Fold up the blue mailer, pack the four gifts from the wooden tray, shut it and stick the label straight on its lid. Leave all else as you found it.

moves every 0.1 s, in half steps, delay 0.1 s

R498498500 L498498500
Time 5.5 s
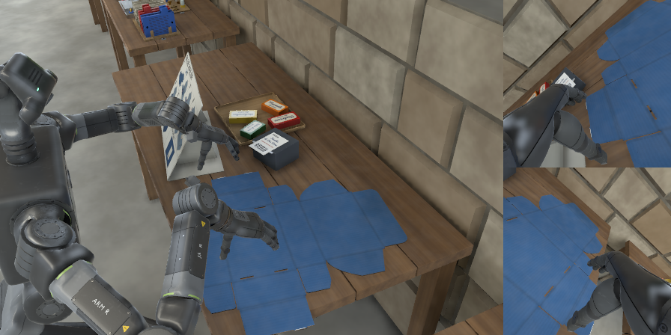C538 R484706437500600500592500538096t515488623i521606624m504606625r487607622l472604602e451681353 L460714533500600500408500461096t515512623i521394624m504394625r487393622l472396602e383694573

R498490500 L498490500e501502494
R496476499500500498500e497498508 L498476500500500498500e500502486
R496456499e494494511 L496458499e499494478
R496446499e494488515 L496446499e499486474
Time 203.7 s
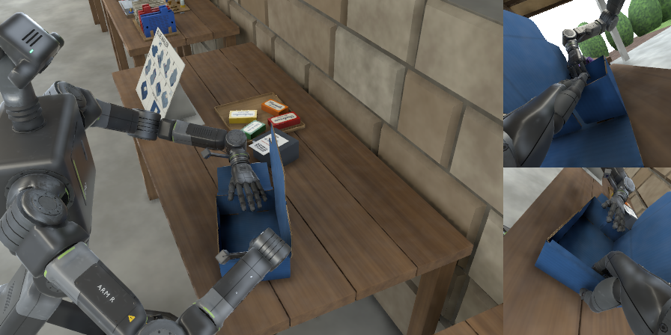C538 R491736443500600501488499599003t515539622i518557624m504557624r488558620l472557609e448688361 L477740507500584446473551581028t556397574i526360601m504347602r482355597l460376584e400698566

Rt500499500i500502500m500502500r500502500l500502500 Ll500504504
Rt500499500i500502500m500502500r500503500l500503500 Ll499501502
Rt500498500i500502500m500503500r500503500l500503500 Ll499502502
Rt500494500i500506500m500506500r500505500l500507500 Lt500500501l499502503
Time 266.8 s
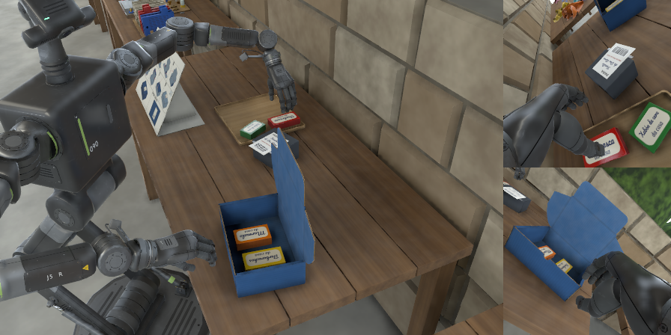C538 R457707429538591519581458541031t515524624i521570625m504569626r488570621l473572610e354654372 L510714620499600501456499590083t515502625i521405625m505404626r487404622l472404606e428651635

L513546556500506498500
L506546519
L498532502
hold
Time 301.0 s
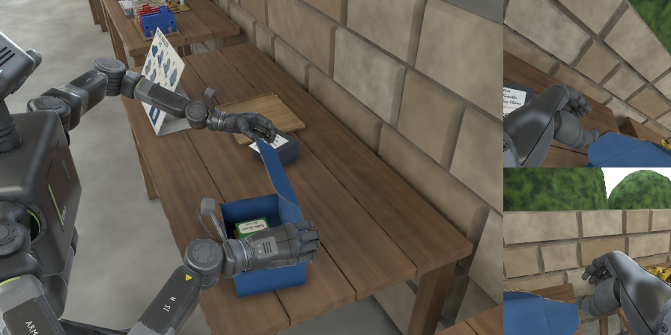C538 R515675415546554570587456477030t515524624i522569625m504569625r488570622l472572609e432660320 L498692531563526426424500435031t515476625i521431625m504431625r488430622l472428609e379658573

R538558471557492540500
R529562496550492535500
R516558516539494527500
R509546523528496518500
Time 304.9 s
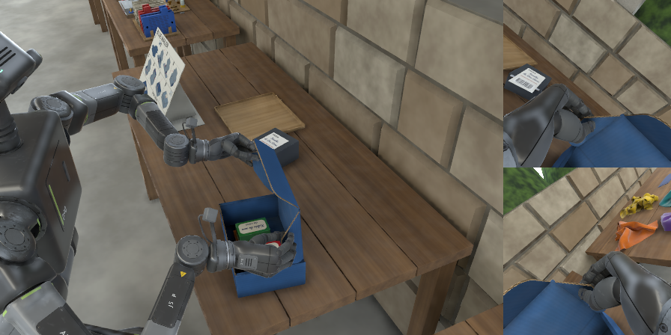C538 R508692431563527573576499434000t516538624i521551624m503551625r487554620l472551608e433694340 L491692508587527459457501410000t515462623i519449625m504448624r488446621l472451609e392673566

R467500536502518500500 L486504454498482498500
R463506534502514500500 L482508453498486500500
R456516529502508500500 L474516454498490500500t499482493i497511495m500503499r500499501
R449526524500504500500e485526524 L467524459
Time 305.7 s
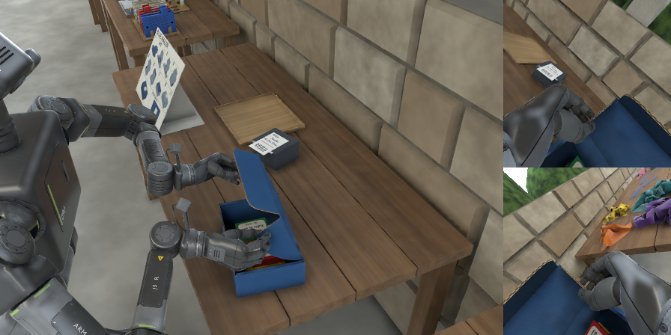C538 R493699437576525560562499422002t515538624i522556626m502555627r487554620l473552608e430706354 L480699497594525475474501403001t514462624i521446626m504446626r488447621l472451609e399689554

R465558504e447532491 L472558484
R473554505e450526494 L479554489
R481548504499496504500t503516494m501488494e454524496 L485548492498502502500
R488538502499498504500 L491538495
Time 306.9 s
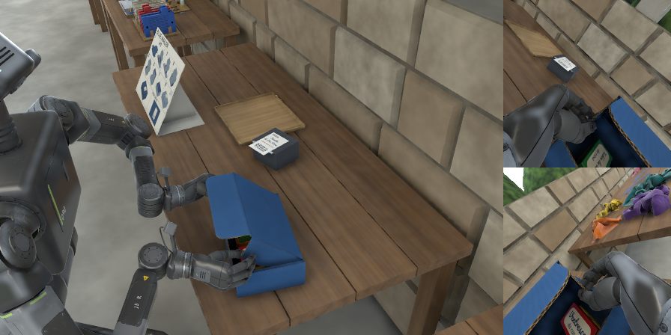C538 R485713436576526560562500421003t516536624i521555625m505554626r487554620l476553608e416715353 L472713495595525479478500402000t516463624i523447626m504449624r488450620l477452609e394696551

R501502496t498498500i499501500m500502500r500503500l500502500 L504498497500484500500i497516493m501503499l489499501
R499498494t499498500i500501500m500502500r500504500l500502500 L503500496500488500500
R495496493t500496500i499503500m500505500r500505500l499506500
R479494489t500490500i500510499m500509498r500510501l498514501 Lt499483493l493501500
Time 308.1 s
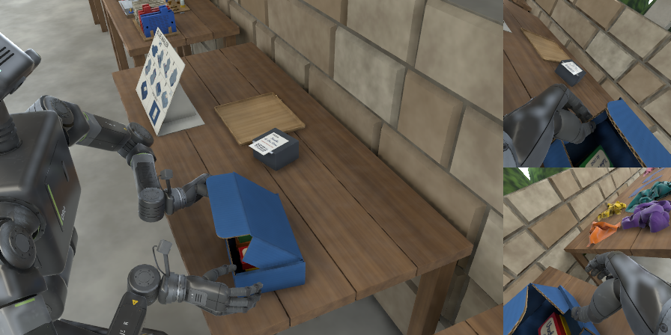C538 R485711417565539565571496430070t515504624i521590625m504589625r487589621l473589609e413702332 L472713495596526489488501401000t515462624i517449625m505449624r488450620l474451609e395701546

R598448491448454528500e578390472
R579432510448452529500e585396499
R551418529446452531500 Lt497482493i495515493l499500500
R518402549443450533500
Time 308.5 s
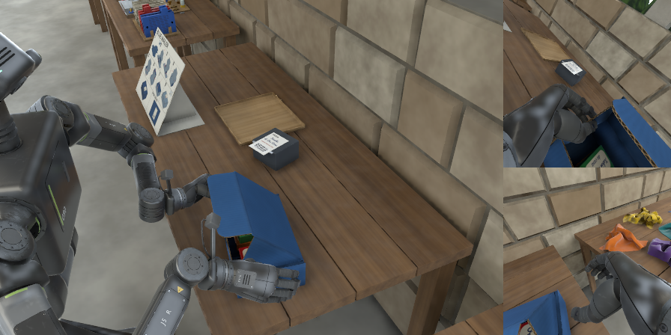C538 R502700416534572561591492459070t515504624i521590625m504589625r487590621l473591608e429679325 L472713495596526489488500401000t519463624i525449625m505449624r488450620l474452609e395701546

R491396567443450533500 Lt496482493i494514494m500501500l501500500
R467408586446452529500
R450434606450454526500 Lt495482493i493515493l498499500
R440462621456458525500e576438641
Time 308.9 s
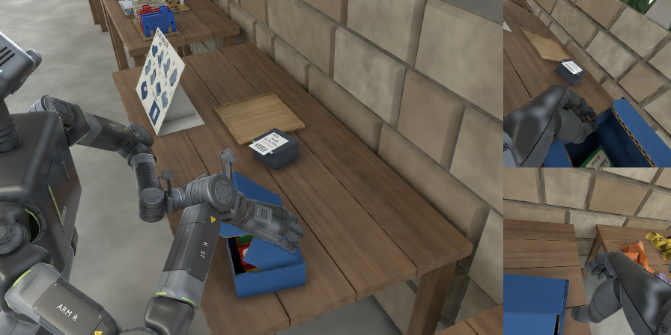C538 R498682429499594533600504493070t515504624i521590625m504589625r487590621l473591608e450662339 L472713495596526489488500401000t518463624i524449626m505449624r488450620l475451609e395701546

R437484627463466521500e558448645
R439498627470474516500e540462644
R441506627474478513500e524472644
R449512626483484510500e509462632 Lt495480492i492515493l501500500
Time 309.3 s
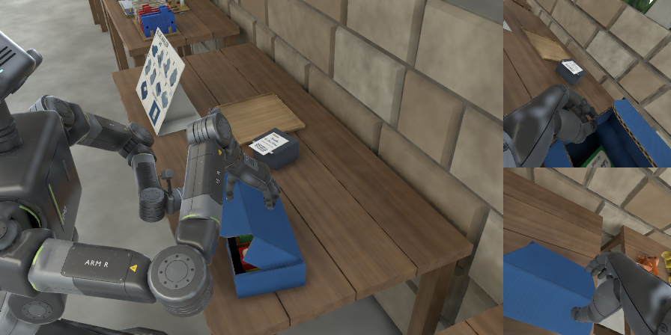C538 R486680455480598506597519514070t515504624i521590625m504589625r487590621l473591608e463651369 L472713496596526489488500401000t519464624i527450625m505449624r488450620l474451608e395701546

R457516626489488507500e497464629 Le494504499
R466526605493492505500e492484610 Lt495481492i493516492l499499500
R476534576496494503500
R489538541 Li496515493
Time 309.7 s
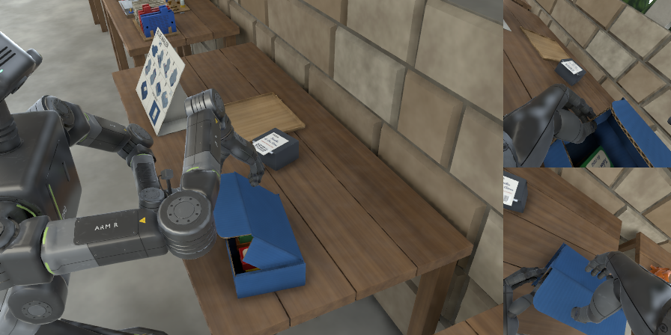C538 R477684478475597495595526519070t515504624i521590625m504589625r487590621l473591608e463646395 L472713496596526488488500401000t517464624i523450625m505449624r488450620l474450608e394702546

R496538514
R498528500
R498512498 Li499514494
hold
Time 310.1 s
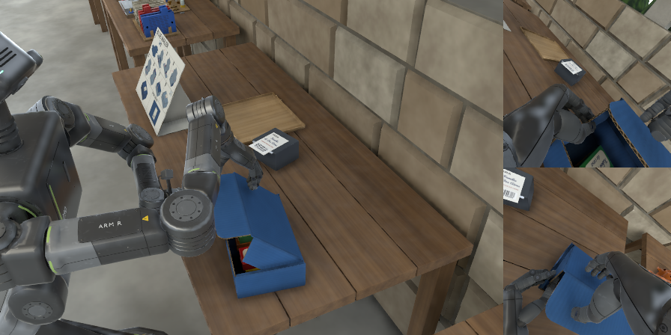C538 R476691482474597495594526520070t515504624i521590625m504589625r487590621l473591608e462649400 L472713495596526489488500401000t515463624i520449625m505449624r488450620l473450608e395702546

hold
Li497515493
hold
hold
R501498496
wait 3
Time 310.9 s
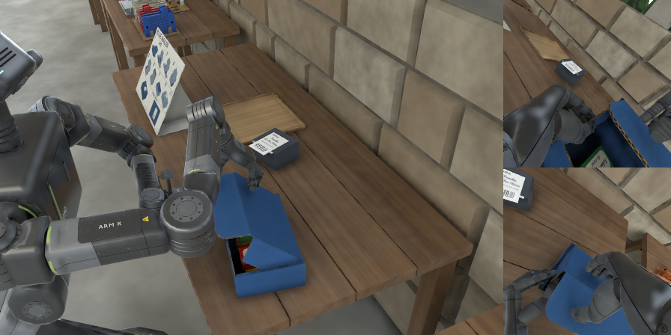C538 R477691482475597495594526520070t515504624i521590625m504589625r487590621l473591608e462650400 L472713495596526488488500401000t516463624i522450625m505449624r488450620l473450608e395702546

R495506491501500496500 L500500502t498487496i498510496m500501500
R490512487501500494500 Lt500497499i499502499m500501500e486504500
R491510489 L499498506t500501500i500499500m500499500r500499500l500499500
L497496506i501498500m500498500r500498500l500498500e482506502
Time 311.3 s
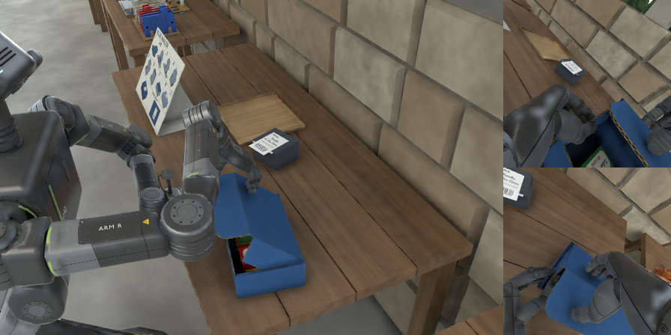C538 R475693480477597495595523520070t515504624i521590625m504589625r487590621l473591608e462650399 L472713496596526488488500401001t516465624i521450625m505449625r488450620l473450608e394702546

R498500498 L495494507t500501499i501497500m500497500r500497500l500497500e482508502
L489494505t500500499i501497500m500496500r500497500l500497500e478510499
L474492501t499503499i500490500m500491500r500491501l499494500e470514498
L456490498t499509499i500484500m500486500r500487501l500488501e458518499
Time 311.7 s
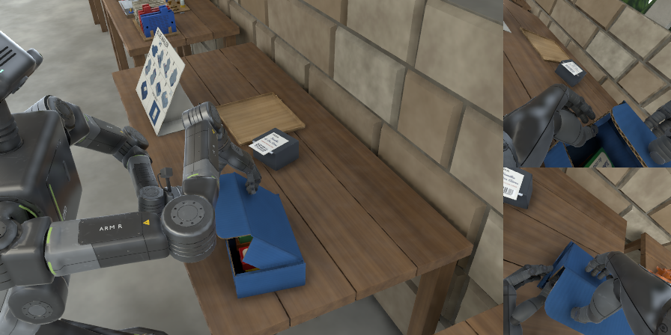C538 R476693480477597495595524520070t515504624i521590625m504589625r487590621l473591608e462651398 L471712497596526488488500401010t516471625i522447625m505445624r488446620l473446608e390704546

L443492503502502500500t499515499i499482500m500486500r500484501l499483501e445514507
L445494517504504499500t499520499i499481500m500484501r500483501l500479501
L467498548508510499500t500517500i499482500m499482501r500481501l499479500
L490500579514516500500t500516501i500482500m499481501r500485501l500482499
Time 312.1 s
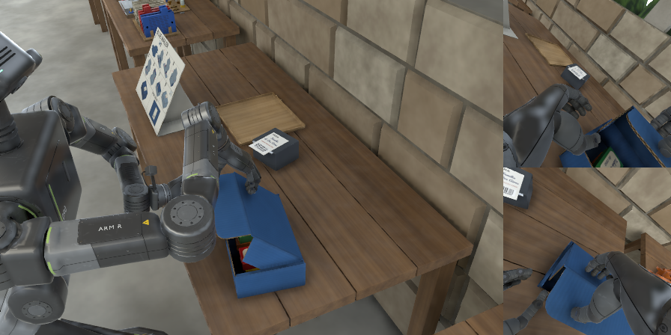C538 R475693480477597495595524520070t515504624i521590625m504589625r487590621l473591608e462651398 L461711499596526487486502401048t515488624i521424625m505427625r488426622l472425610e380706548

L510500592524526503500t500515501i500483500m500480500r500482500l501485497
L521500589532536502500t500516499i500483500m500481500r500483499l501487496
L534498565540544503500t500511499i500485499m500483500r500484499l500488495
L543496540548552504500t500506499
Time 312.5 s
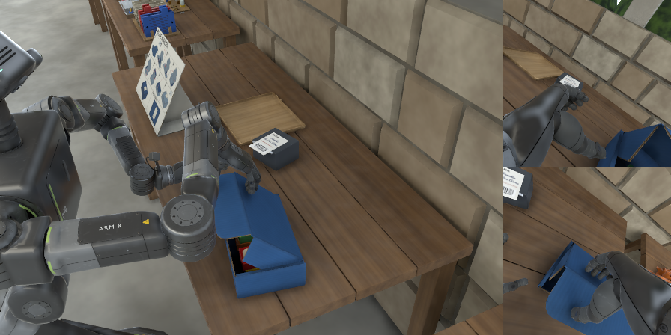C538 R475693480477597495595524520070t515504624i521590625m504589625r487590621l473591608e462651398 L463712517591531473466520408092t515508624i521400626m504401626r488403622l473404606e369685565

L551494525552556505500r500493500l500494497
L551492523552556505500r500495500l500497499
L552492521552556505500l500498499
L550492519550556504500l499499499
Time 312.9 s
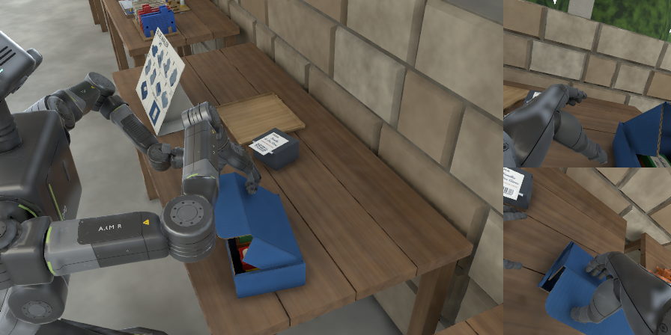C538 R475693480477597495595524520070t515504624i521590625m504589625r487590621l473591608e462651398 L473712523575547454434546441096t515512623i521394624m504394626r488393622l472396603e366669572

L541496511540544503500
L532498504528532504500
L525498495522524503500
L523496495520522501500
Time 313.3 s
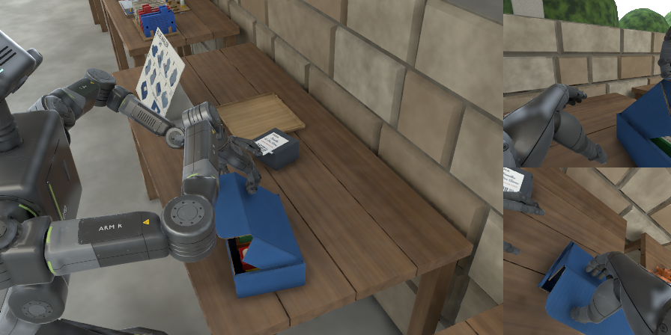C538 R475693480477597495595524520070t515504624i521590625m504589625r487590621l473591608e462651398 L481713525559562448420555475096t515512623i521394624m504394626r488393622l472399604e368666573

L523498495520522501500
L526502489522524501500
L528504484524524501500
L529506480524526501500
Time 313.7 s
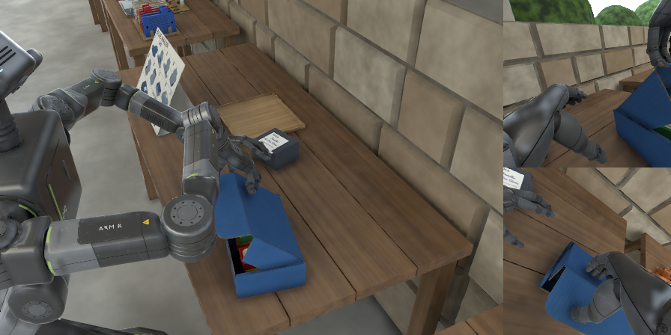C538 R475693480477597495595524520070t515504624i521590625m504589625r487590621l473591608e462651398 L486714524550570449417556497096t515512623i521394624m504394626r488393622l472399604e373666572

L529506480524526503500
L538510469530534504500e582452487
L550516454538544503500e611452470
L562522444546552504500e632440451
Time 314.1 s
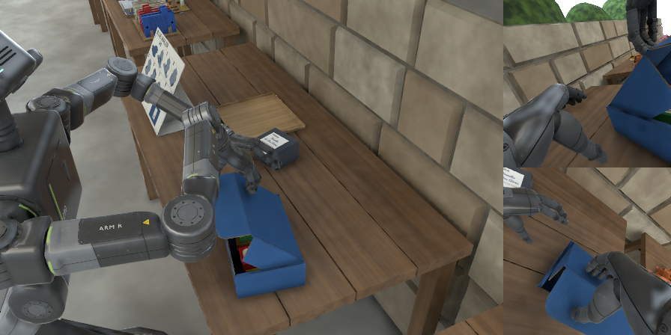C538 R475693480477597495595524520070t515504624i521590625m504589625r487590621l473591608e462651398 L493717519538580454419553526096t515512623i521394624m504394626r488393622l472399604e388657571

L564524444550552504500
L555528447546546504500
L534538458534536502500
L512544473520522503500
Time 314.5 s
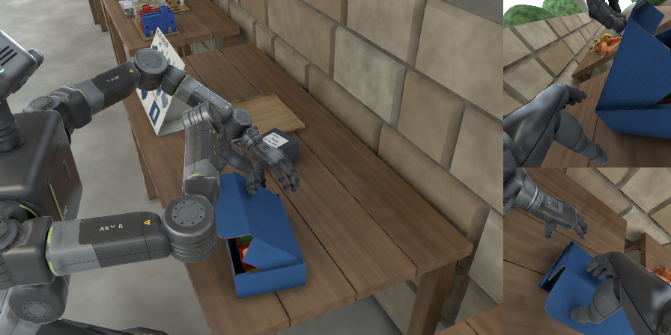C538 R476693480477597495595524520071t515504624i521590625m504589625r487590621l473591608e462651398 L505723509522593472435536567096t515512623i521394624m504394626r488393622l472399604e414646558

R496498499500500498500 L494544487
L489532492
L492516497
hold
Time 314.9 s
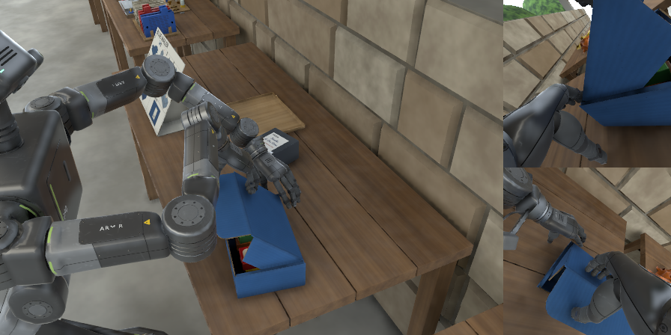C538 R475693480478597495595523520070t515504624i521590625m504589625r487590621l473591608e462651398 L504731507520595476439531573096t515512623i521394624m504394626r488393622l472399604e420649553

L498498498502500500500
hold
hold
hold
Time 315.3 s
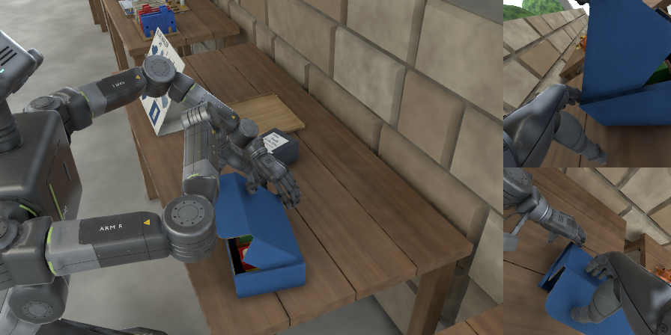C538 R475693480478597495595523520070t515504624i521590625m504589625r487590621l473591608e462651398 L504732506520595477439530573096t515512623i521394624m504394626r488393622l472399604e420650553

hold
L499496496
hold
L499496496
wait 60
R498498498500500498500 L496498497
R498504498504500488500 L488500496
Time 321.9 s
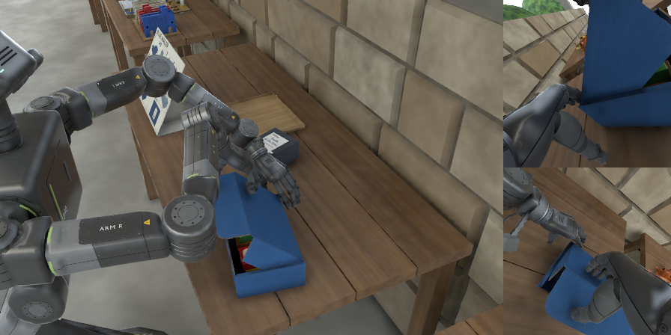C538 R475693480477597495595523520070t515504624i521590625m504589625r487590621l473591608e462651398 L504731506520595477439531573096t515512623i521394624m504394626r488393622l472399604e421649553

R496510497505500478500 L482502496498500498500
R498514498505500474500 L484500496
R500516498505502474500
R506520499505502476500
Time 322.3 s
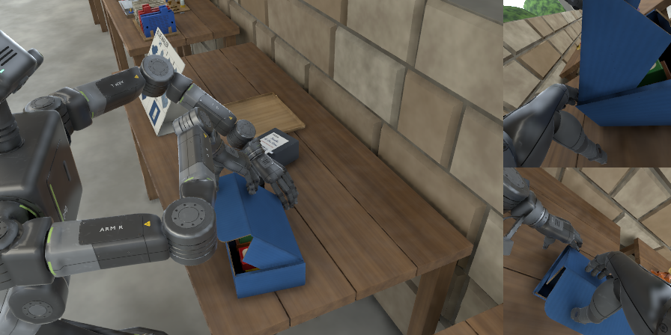C538 R476695480489599497597511521072t515503624i521590625m504589625r487590621l473591608e463651397 L502732506520595476439532572096t515512623i520393624m504394626r488393622l472399604e419650554

R508522499505500480500
R510524499504500486500t500504500
R514524500503500492500t501505501 Li502502501
R518524502
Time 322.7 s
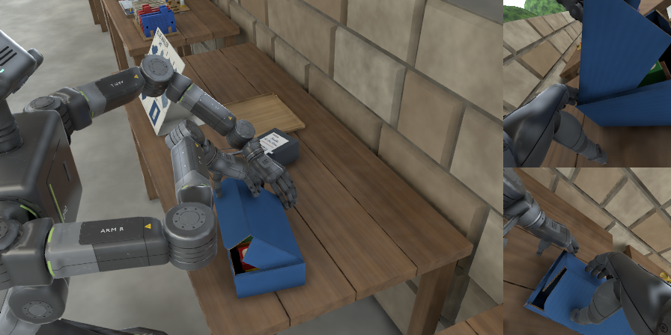C538 R478699481503600500598497520073t515501624i521590625m504589625r487590621l473591608e463654396 L502732506520595476439532572096t515512623i520393624m504394626r488393622l472399604e419650554

R520524501500500500500t501506501 Li503503501
R518522502499500504500t501508501e499504504
R516518500499500504500
R510510499500500502500t501509500
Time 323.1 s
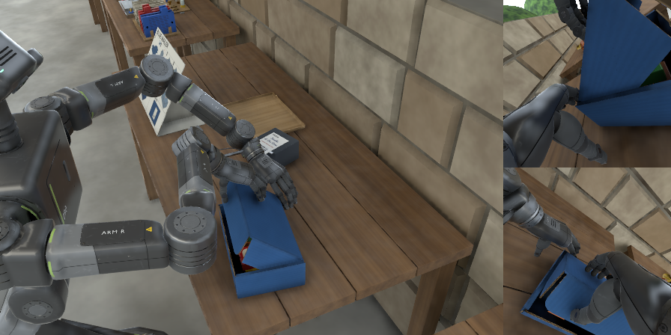C538 R481704481502600501598498521074t515501624i521590625m504589625r487590621l473591608e462656396 L502732506520595476438532572096t515512623i520395624m504394626r488393622l472399604e419650554

hold
Li503501501
hold
hold
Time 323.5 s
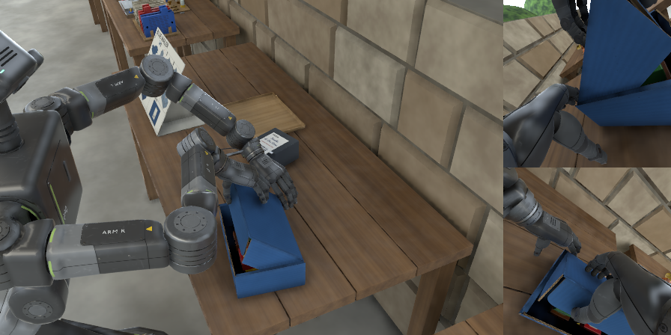C538 R483706482501600500598499521070t515504624i521590625m504589625r487590621l473591608e462656396 L502732506520595476438532572096t515512623i521394624m504394626r488393622l472399604e419650554

Rt500507501
hold
hold
hold
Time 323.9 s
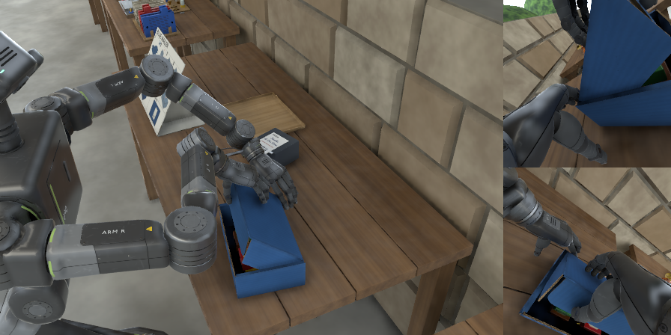C538 R483706482501600501598499521070t515505625i521590625m504589625r487590621l473591608e462656396 L502732506520595476438532572096t515512623i521394624m504394626r488393622l472399604e419650554

hold
Rt500505500
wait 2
Li502503501
hold
Rt501504500 Li502503501
Li502503501
Li502503501
Li502504501
Li502504501
Li502504501
Li502504501
Li502504501
Li502505501
Li502505502
Rt500504500 Li502506502
hold
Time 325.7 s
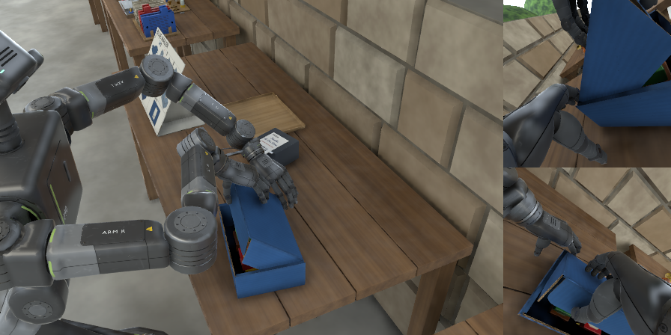C538 R483706482501600501598499521070t515504624i521590625m504589625r487590621l473591608e462656396 L502732506520595476438532572096t515512623i521399625m504394626r488393622l472399604e419650554

hold
Rt500504501 Li501505501
hold
Li501504501
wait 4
Li502504501
hold
Rt499505500
hold
hold
Li501503501
Rt500505500
R496506497501500494500t500503500i500502500m500503500r500503500l500502499
R484520496503500480500t500502500
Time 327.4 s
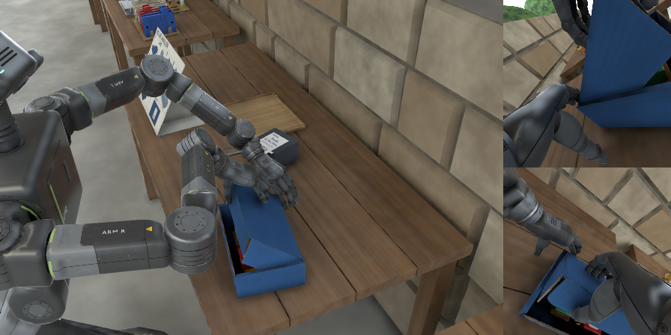C538 R483706482501600501598499521070t515504624i521590625m504589625r487590621l473591608e462656396 L502732506520595476438532572096t515512623i521400626m504394626r488393622l472398604e419650554

R477528493506500471500t500502500r500502500 Li502504501
R475530493506500469500t500502500
R481528493506500472500m500499501
R483528494506500472500t500502501 Li502502500
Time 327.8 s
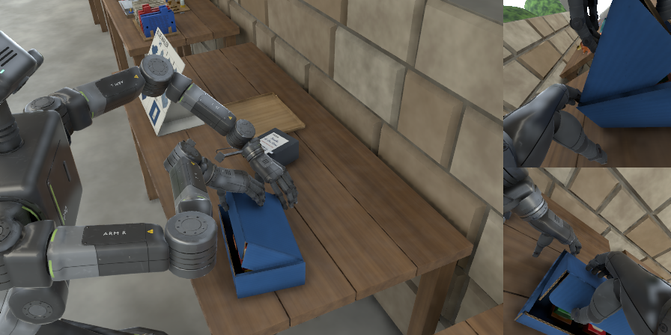C538 R480710481518598504596482520075t515503624i521593625m504593625r487592621l473593607e462659396 L502732506520595476439532572096t515512623i521401626m504394626r488393622l472398604e419650554

R483526494505500480500t500501501
R482520496503500496500i500498501
R484512496498500512500m501497500 L495500495i501504501
R489508494495500526500t501504500i500495501m501498500r500496500l500497501e501494496 Li501505502
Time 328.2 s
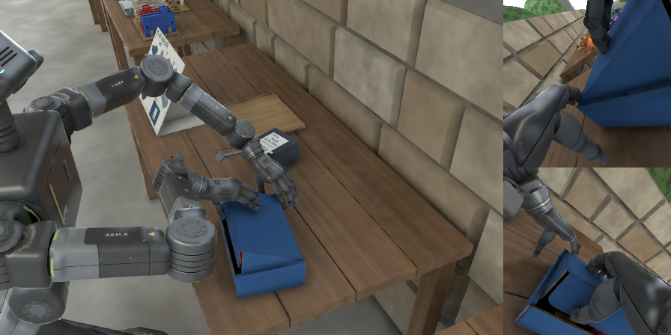C538 R477715481531595507593469520079t514501625i521594625m504595625r487592621l473593607e461663397 L502732506520595476439532572096t515512623i521401626m504394626r488393622l472398604e419650555

R493508495491500535500t501508501i500492501m500496500r500495500l500496502
R496508497491500537500 Li501503501
R496514497491500535500 Li500502500
R496514497494500531500t500507500
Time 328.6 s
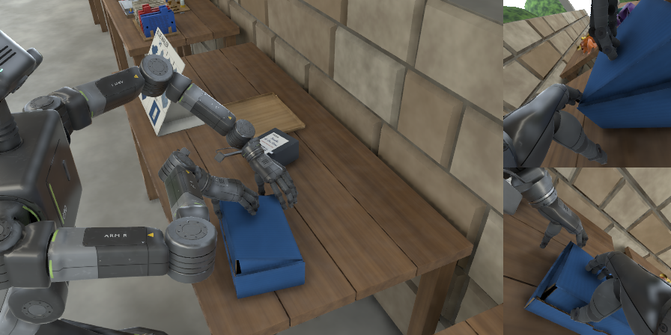C538 R475716480512599502597488521076t515503625i521593626m504596625r487588621l473590609e461662396 L502732506521595476439532572096t515512623i521402627m504394626r488393622l472398604e419650554

R496514497494500528500t500508500i500494500m500495500 Li501500500
R496514497495500522500t500509500i500493500 Li501500500
R496514497496500514500i500495500
R496512497499500508500t500492499i500503499m500498500r500505500l500505498
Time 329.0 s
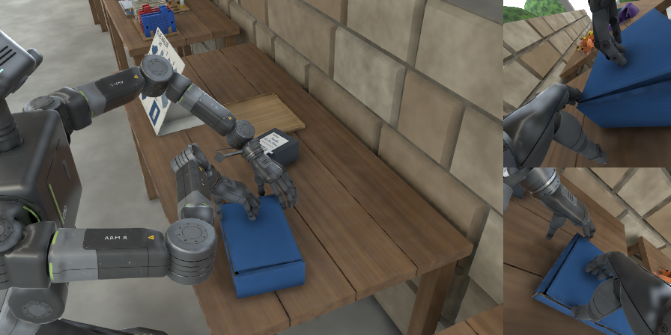C538 R475719480495600499598505521067t515509625i521589626m504593625r487588621l473589609e461664396 L502732506520595476439532572096t515512623i521401626m504394626r488393622l472398604e418650554

R496510497i500505500
Ri500505500
R496496497t500497500i500505500m500498501r500501500 Li501502501
R498476498i500505500l499502499
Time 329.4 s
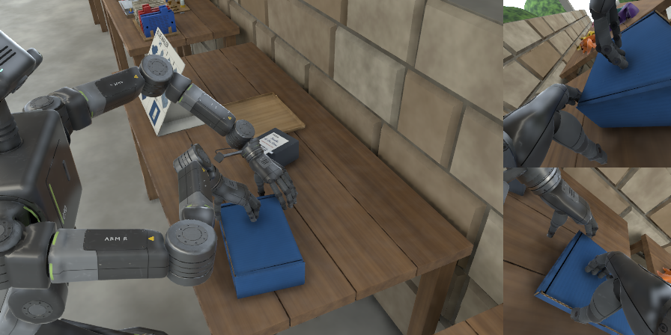C538 R474720480493600499598508521074t515502624i521590626m504593625r487592621l473592608e461664396 L502732506520595476439532572096t515512623i521401626m504394626r488393622l472398604e418650554

R500464498e506476501
R498472498i500499500
Rm500501500 Li501503500
Ri500498500 Li501502500
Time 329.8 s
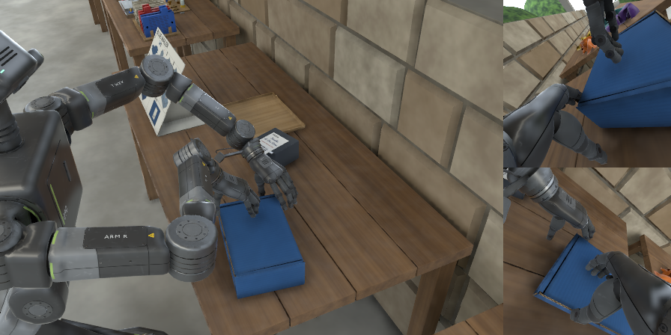C538 R474715480491600498597509521076t515501625i521594625m504591625r487593621l473590609e462661396 L502732506520595475439532572096t515512623i521400626m504394626r488393622l472398604e418650555

hold
Li500493499
Li501493499r500501500
Li502494499m501500500r500519501l500502501
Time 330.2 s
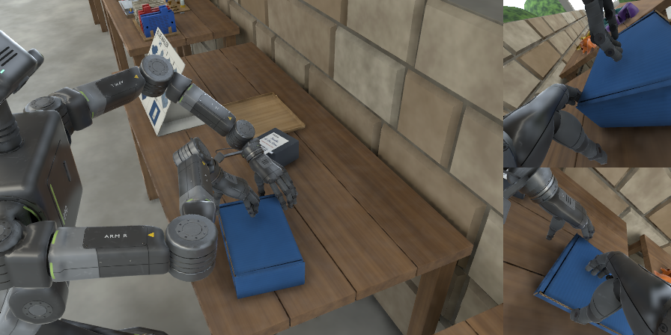C538 R474715480491600498597509521076t515501625i521592625m504592625r487593621l473590609e462661396 L502732506520595476439532573096t515512623i520398625m504394626r488393622l472398603e418650555

Lr500549490l503532505
Lm502500500r502562461l506558488
Li503500500r502543450l506556460
Lr502516458l505529455
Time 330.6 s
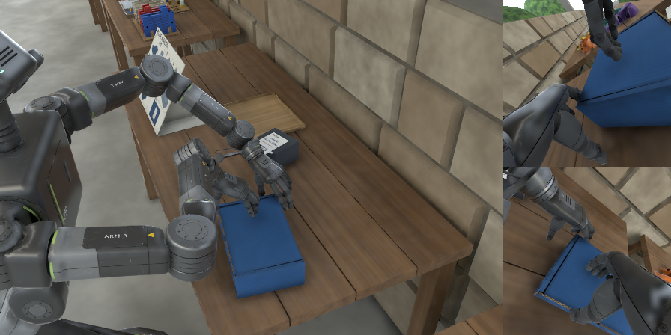C538 R474715480491600498597509521076t515501625i521592625m504592625r487593621l473590609e462661396 L502732506520595476439532573096t515512623i521394624m506394626r489454597l476447601e418650555

Lr501502481l501505472
Ll499497491
R501498496500498500500t500502500i500498500m500498500r500497500l499498500 L500496498t500498500i502503501m500502499r500500498l500499495
R506494485500488500500t500504500i500495500m500495500r500495500l499496500 L507486509t500493501i501503501m500508499
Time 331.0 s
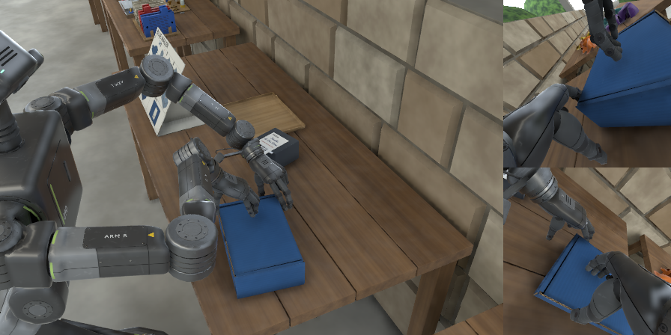C538 R474715480491600498597509521076t515502625i521592625m504592625r487593621l473590609e462661396 L502732506520595476439532573096t515512623i523395624m506394626r490460567l478461563e418650555

R516490470502476498500t500504500r500495500l499497500 L515468522t500488501m500511500
R528486453504460499500t500504500i500495500m500495500r500495500l499500499 L514434532t500485500m500513500
R536482438504448499500t500504500i500495500m500495500r500495500l499502499 L503406537t500487500m500513500
R544478427504438499500t500504500i500495500m500495500r500495500l499503498 L484416562499494494500t500488500m500512500e446462539
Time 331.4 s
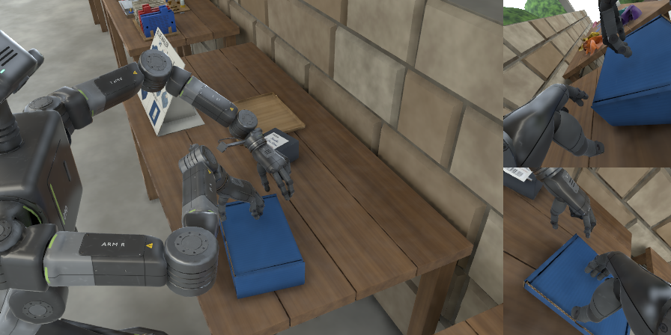C538 R479713473492600497591508541065t515506625i521586625m504586625r487586621l473583611e463660387 L504723511520595476439532573079t515497624i524397625m506408625r490460566l479461560e418646555

R547478419504432497500t500504500i500495500m500495500r500495500l499508498 L464446592497484490500t500487500m500512500
R549478420504428497500t500504500i500495500m500495500r500495500 L449476600496462483500t500485500m500512500
R549476420504428497500t500504500i500495500m500495500r500495500e481480411 L448490586495440479500t500488500m500512500
R546478425504434497500t500504500i500495500m500495500r500495500 L454494561495434479500t500491500m500512500
